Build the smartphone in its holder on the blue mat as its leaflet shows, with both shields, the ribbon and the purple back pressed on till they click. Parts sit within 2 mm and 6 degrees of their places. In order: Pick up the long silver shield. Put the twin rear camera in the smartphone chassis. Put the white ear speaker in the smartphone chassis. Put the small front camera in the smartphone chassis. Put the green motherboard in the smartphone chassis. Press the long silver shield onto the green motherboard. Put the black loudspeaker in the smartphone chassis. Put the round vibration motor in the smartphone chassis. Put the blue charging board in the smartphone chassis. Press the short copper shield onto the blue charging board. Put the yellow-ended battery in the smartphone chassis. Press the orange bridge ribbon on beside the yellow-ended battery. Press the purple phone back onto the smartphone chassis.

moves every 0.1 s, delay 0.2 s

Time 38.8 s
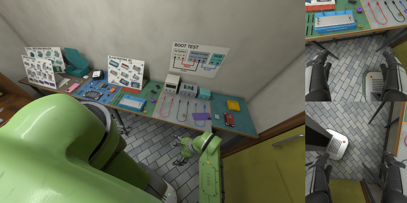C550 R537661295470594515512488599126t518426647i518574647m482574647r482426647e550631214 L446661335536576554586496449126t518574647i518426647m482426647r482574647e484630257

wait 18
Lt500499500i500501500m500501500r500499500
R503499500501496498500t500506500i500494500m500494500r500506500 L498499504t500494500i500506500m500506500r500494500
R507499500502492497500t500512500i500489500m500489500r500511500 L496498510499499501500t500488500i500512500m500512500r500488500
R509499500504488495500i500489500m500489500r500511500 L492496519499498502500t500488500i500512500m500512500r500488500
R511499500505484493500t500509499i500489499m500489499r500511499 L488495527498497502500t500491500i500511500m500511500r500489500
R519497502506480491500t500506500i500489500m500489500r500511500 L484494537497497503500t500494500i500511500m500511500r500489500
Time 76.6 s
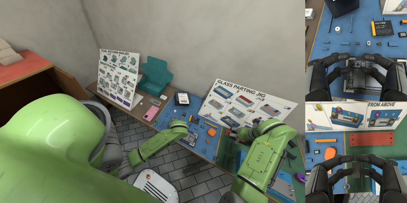C550 R625648308521594527583497445007t518486629i518510628m482515631r482485631e564610234 L547665337525581553585508448026t518521631i518479631m482479630r482521630e466633269

hold
hold
L505497503499500500500t500493500i500505500m500505500r500495500
L512496506498501500500
L520495512496501499500i500505500m500505500r500495500
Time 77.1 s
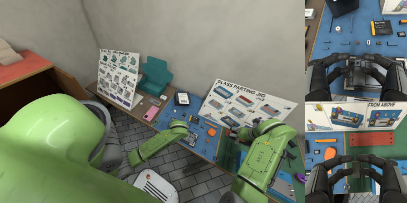C550 R625648308521594527583497445007t518486629i518510628m482515631r482485631e564610234 L548664337524582552585508448024t518520631i518479631m482480631r482520631e467633269

L526496515494502499500t500497500i500505500m500505500r500495500
L529498517494502499500t500502499i500502499m500501499r500499499
L527501515494501499500t500499499i500505498m500504498r500496498
L520502511495501499500t500501500i500501500m500501500r500499500
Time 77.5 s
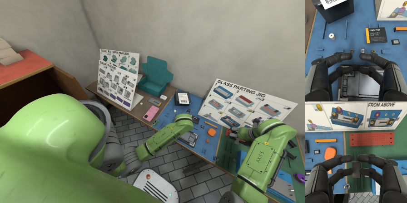C550 R625648308521594527583497445007t518486629i518510628m482515631r482485631e564610234 L556663342526584547584504446013t518514631i518485631m482485631r482515631e474632274

L512501507t500499499i500503499m500503499r500497499
L505500503499501500500t500499500i500500501m500500501r500500501
Li500502500m500501500r500499500
Lt500497499i500504498m500504498r500496498
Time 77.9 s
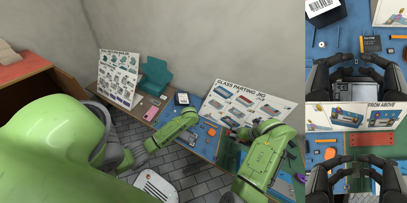C550 R625648307521594527583497445007t518486629i518510628m482515631r482485631e564610234 L564664346527587542584500445010t518514630i518488630m482487630r482512630e483630280

L499499499500500499500t500500501i500501500m500501500r500499500
Lt500500501i500499501m500499501r500501501
Lm500498502r500502502
hold
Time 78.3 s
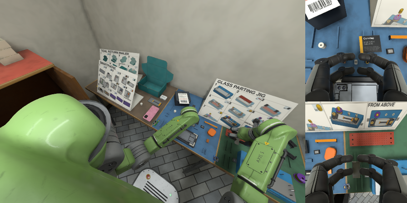C550 R625648308521594527583497445007t518486629i518510628m482515631r482485631e564610234 L564664347527587541584500445007t518512630i518490629m482489629r482511629e484629281

hold
L501505502
L503511504500499500500
L503513506
L502511505
L502508504
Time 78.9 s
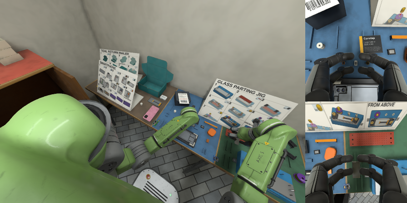C550 R625648308521594527583497445007t518486629i518510628m482515631r482485631e564610234 L565666347527587541584500445009t518513631i518488631m482488631r482512631e485630281

L501507503
L500504502
hold
hold
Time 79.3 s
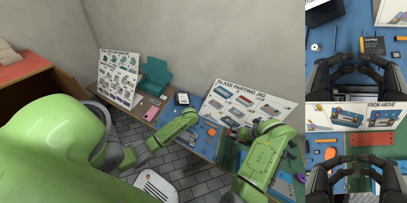C550 R625648308521594527583497445007t518486629i518510628m482515631r482485631e564610234 L566671350527587541584500446009t518513631i518488631m482488631r482512631e486631282

Lt500496500i500503500m500503500r500497500
Lt500494500i500505500m500505500r500495500
Li500505500m500505500r500495500
Lt500496500i500505500m500505500r500495500
Lt500501499i500501499m500501499r500499499
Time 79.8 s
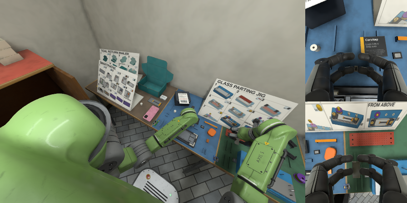C550 R625648308521594527583497445007t518486629i518510628m482515631r482485631e564610234 L566671350527587541584500446002t518509631i518491631m482490631r482509631e486631282

L500497499t500499498i500503497m500505497r500495497
L500494499t500498498i500504497m500506496r500494496
L500490500
L499489500t500499500i500501500m500504498r500496498
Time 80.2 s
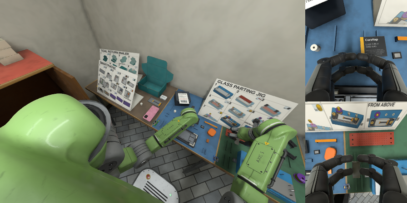C550 R625648308521594527583497445007t518486629i518510628m482515631r482485631e564610234 L566670350527587541584500446000t518508630i518494630m482491631r482509631e486631282

L499489499
L499490499
Lt500500499i500501499
L499497500
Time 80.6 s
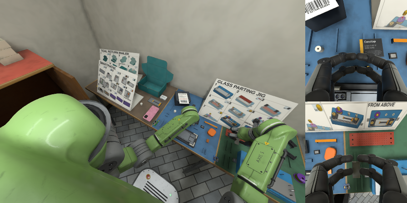C550 R625648308521594527583497445007t518486629i518510628m482515631r482485631e564610234 L566666350527587541584500446000t518507630i518494630m482491631r482509631e486630282

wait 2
Lt500498499i500503498m500506496r500494496
hold
Lt500499500i500501500m500504498r500496498
hold
L498499499i500501500
L493497496500500501500
L487495492500500503500
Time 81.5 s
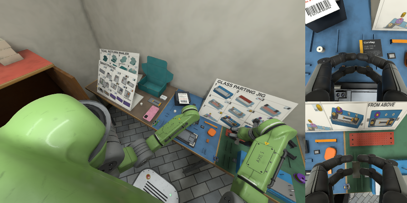C550 R625648308521594527583497445007t518486629i518510628m482515631r482485631e564610234 L566665350527587541584500446000t518507630i518494630m482491631r482509631e486629282

L479493487500500504500
L471493483500500506500
L464497480500500507500
L461502478500500508500e476503484
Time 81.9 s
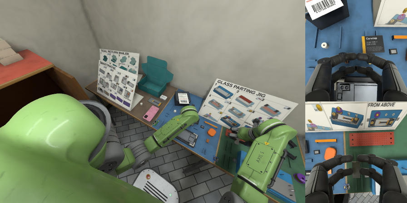C550 R625648307521594527583497445007t518486629i518510628m482515631r482485631e564610234 L561664347524588542584503446000t518507630i518494630m482491631r482509631e483629280

L466508481500499508500e478504486
L474511486500499507500e484504490
L484513491e489504493
L492513495
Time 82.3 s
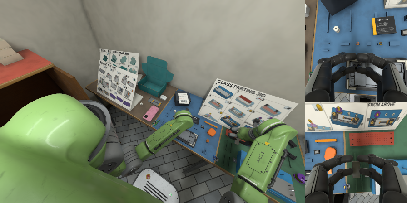C550 R625648308521594527583497445007t518486629i518510628m482515631r482485631e565610234 L547664339515590542583511446000t518507630i518494630m482491631r482509631e474630274

L497507498
hold
L499500499
hold
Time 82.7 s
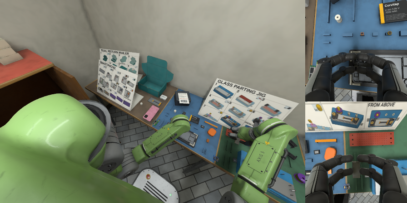C550 R625647308521594527583497445007t518486629i518510628m482515631r482485631e564610234 L542668337512590542583514446000t518507630i518494630m482491631r482509631e471631272

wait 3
L499501499
L499502499
L499502499
hold
L500500500
